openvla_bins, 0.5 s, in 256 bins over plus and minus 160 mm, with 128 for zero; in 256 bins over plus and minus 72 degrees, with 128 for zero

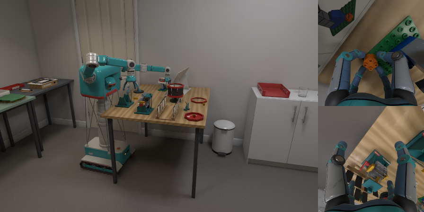R -228 -132 1792, 0 94 34, 32 -32 89, 126, tips 0 -73 123, 72 0 123, 0 72 123, -72 0 123. L 102 -228 2639, 0 94 35, -42 31 -85, 39, tips 0 26 122, 26 0 122, 0 -26 122, -26 0 122. Base. Camera 714, 0 -94 -34

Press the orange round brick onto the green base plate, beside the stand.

128 128 128 128 128 128 255 128 128 128 128 128 128 128 128 128 128 128 128 128 116 124 128 128 128 90 128 128 128 128 128 128 128 128 128 128 128 128 128 128 128
